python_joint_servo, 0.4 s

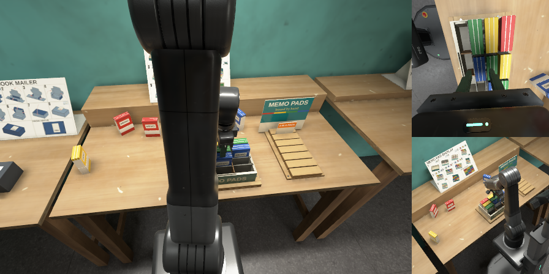R joints 10 20 111 1 46 -100, 394 -122 157, 6 0 -100, 100 0 6, 40. Torso joints 473. Base. Head -6 44. Camera -88 -10 698, 71 -8 -70, -11 -99 0
arm.servo_j([0.170, 0.347, 1.940, 0.010, 0.799, -1.751])
arm.gripper.move(0.040)
torso.move(0.473)
base.move(0.000, 0.000, 0.000)
head.move(-0.110, 0.771)

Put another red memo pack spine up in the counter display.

arm.servo_j([-0.011, 0.404, 1.825, -0.007, 0.864, -1.545])
arm.gripper.move(0.054)
head.move(-0.108, 0.771)
